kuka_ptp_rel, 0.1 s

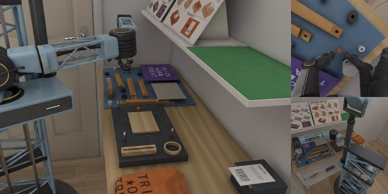R joints -79 86 89 73 -85 90 -32, -275 751 58, 0 0 -100, -100 -8 0, 26, tips 0 -25 176, 30 124 157, 0 23 178, -30 124 157. Torso joints 471. Base. Camera 1039 -95 621, -70 55 -45, 60 80 4

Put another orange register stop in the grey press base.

PTP_REL {A1 -0.01, A2 0.64, A3 0.21, A4 0.01, A5 -0.68, A6 0.01, A7 0.03}
GRIP(25.8)
